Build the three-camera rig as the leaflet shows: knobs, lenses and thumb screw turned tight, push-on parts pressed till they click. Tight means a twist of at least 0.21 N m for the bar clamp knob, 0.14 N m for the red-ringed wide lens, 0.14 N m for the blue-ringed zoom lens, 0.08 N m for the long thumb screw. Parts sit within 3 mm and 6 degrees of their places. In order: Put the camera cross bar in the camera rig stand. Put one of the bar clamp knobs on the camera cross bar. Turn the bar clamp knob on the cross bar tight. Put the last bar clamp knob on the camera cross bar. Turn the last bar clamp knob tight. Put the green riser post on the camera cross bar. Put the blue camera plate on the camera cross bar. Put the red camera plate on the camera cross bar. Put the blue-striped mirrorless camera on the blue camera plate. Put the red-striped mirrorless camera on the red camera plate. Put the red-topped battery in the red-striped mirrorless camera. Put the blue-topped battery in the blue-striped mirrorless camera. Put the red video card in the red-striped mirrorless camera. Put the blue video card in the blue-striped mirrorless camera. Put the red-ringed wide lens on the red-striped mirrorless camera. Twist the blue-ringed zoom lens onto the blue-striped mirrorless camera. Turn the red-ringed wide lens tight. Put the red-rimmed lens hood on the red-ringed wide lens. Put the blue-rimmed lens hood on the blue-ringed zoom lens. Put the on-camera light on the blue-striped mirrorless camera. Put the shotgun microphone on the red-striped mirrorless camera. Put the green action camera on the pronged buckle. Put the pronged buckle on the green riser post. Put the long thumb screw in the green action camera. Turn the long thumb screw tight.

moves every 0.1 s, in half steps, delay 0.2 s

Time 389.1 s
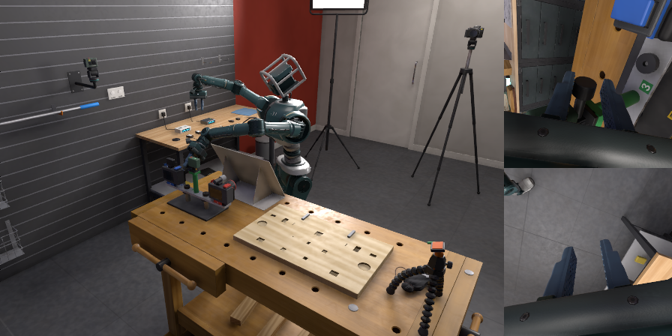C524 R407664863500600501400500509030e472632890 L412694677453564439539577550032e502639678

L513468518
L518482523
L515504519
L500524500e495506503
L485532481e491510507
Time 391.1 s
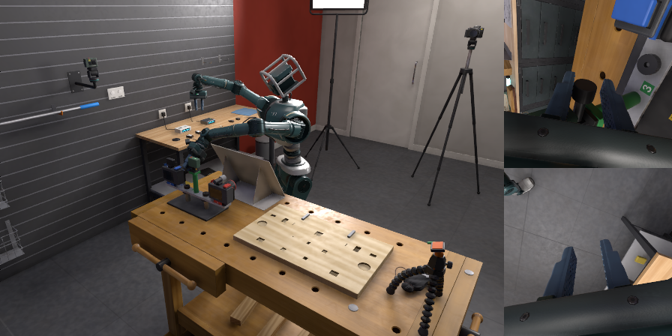C524 R407665863500600501400500509030e472632890 L412694676453564439539577550031e502639679

L515470521
L518484523
L512506516
L498526498
L485530481
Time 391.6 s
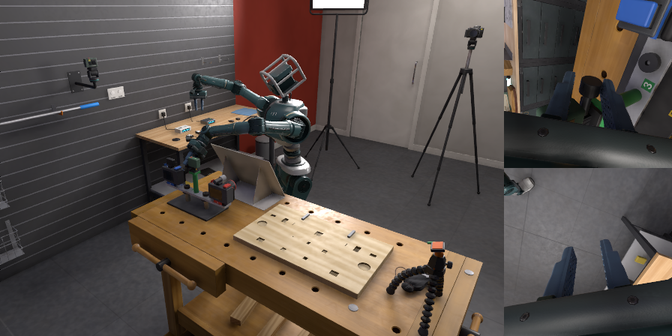C524 R407665863500600501400500509030e472632890 L413691678453564439539577551031e503637678

L482514475
L487494482
L502474502
L517472521
L518484523
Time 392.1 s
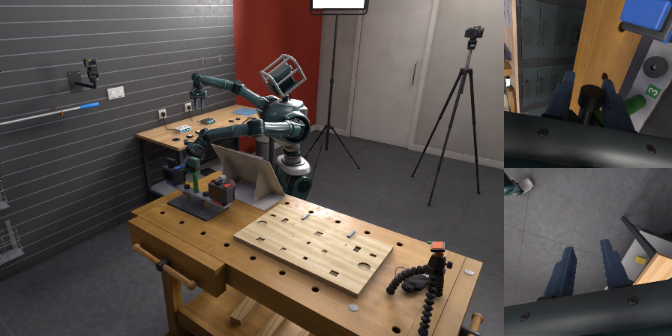C524 R406665863500600501400500509030e472632890 L411693674454564439539577551032e502640679

L514506516
L498526498
L485530479
L482514475
L486492484
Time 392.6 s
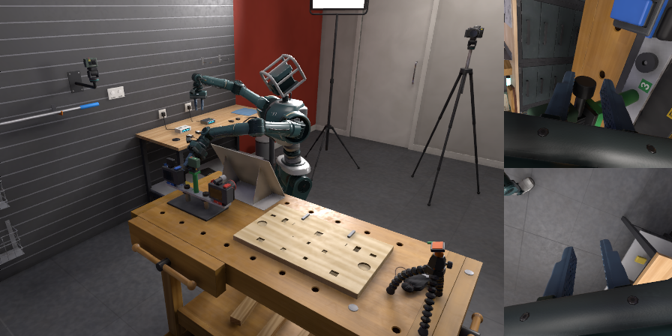C524 R407664863500600500400500509030e472632890 L413693677453564439539577550032e503638678

L502474502
L515472521
L518484523
L514506516
L498526498
